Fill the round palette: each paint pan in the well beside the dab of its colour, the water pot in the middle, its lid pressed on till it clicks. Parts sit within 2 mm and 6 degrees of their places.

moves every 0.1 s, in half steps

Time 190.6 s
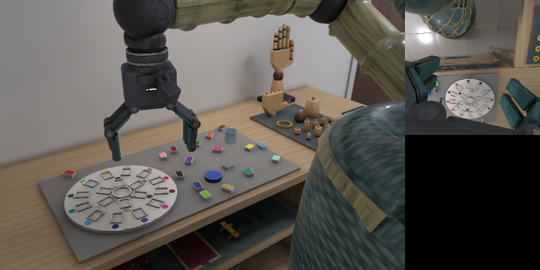C526 R477570391501600500403501475112e569516469

hold
B500500506
B500500520
B500500537
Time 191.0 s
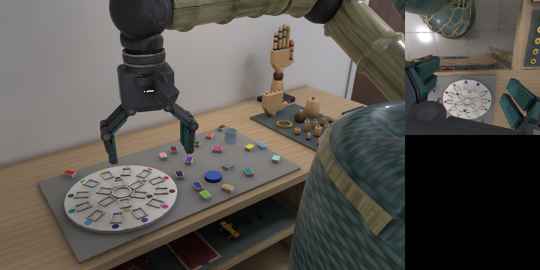C526 R475570387500600500404500472112e565516469

R497500497 B500500551
B500500559
B500500559
B500500551
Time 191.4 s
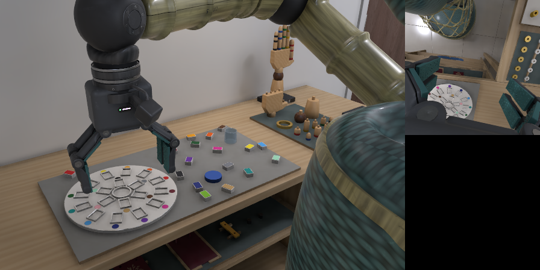C526 R468570369501600500410501456112e544516465

B500500537
B500500519
hold
R501500502
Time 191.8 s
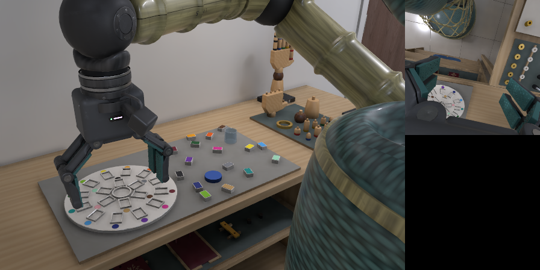C526 R467570363501600501413501451112e536516462

hold
hold
hold
R510502515500504500460
R523506536499508502460
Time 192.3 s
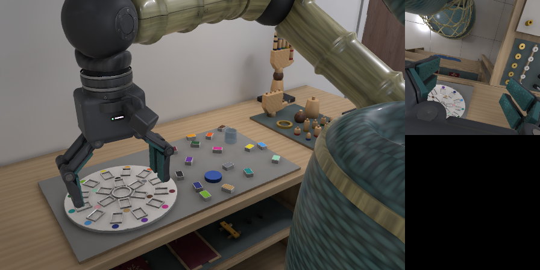C526 R468571365501600501412501452111e537516464

R541508563499510502460
R552512581500512500460
R556514588498514499461
R555514588501514498500
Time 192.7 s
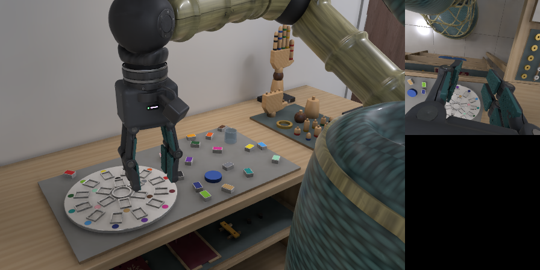C526 R479573381499600500408499460037e552519477

R555516588501514498500
R555516586501514498500
R555516588501512498500
R556518588500512500500
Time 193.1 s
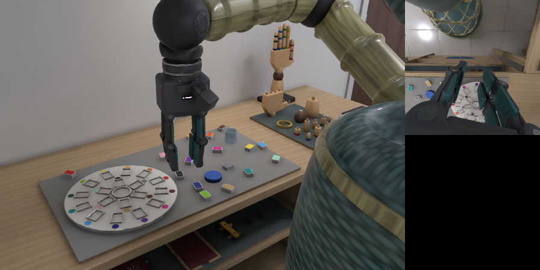C526 R491577400500600500405500470033e571523490

R557520586500514500500
R557520586502514499500
R555520588502514499500e593532538
R553520585501514498500
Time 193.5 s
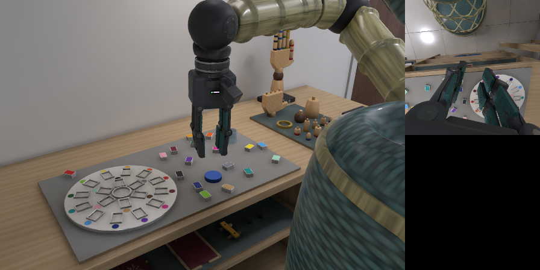C526 R503581419499600500402499480033e593529500

R555524588501512498500
R555524586501512498500
R555526586502514499500
R553528585502514501500e596540514
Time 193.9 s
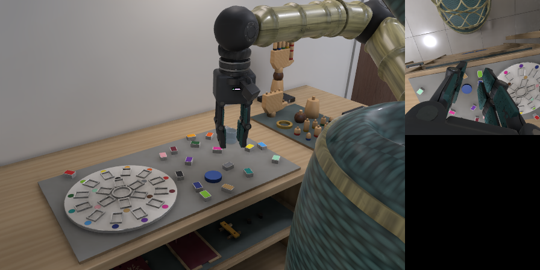C526 R514586435500600499401500488033e615537506

R554530583500514500500e594546512
R553530585501514498500e593544507
R552532583502512499500
R552536583502512499500
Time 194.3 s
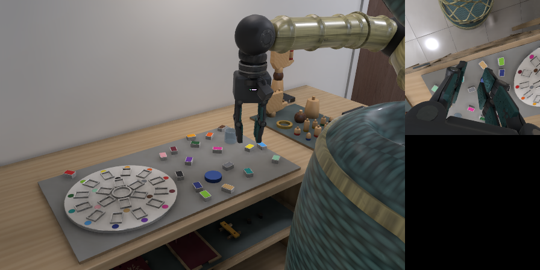C526 R527593456500600500400500500033e636547507

R552540581501514498500
R552542581500514500500
R551546578502514501500e580548489
R549548576502514499500
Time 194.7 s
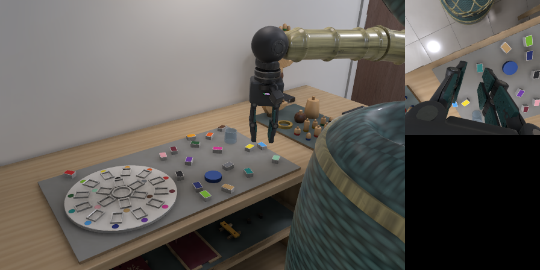C526 R538601472500600499400500509033e655557505

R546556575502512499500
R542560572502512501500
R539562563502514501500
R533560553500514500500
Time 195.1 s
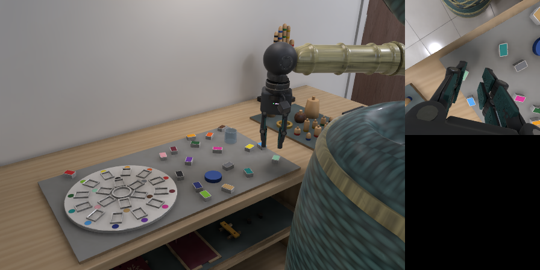C526 R549616489500600500402500520033e669565501

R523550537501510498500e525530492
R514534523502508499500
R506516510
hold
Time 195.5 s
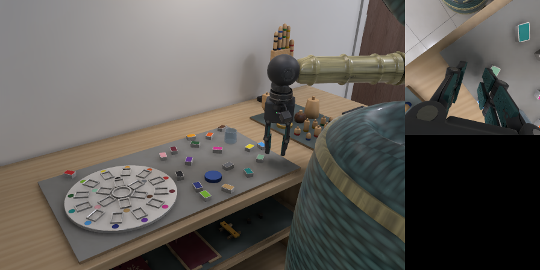C526 R553624495500600500403500526033e673570500

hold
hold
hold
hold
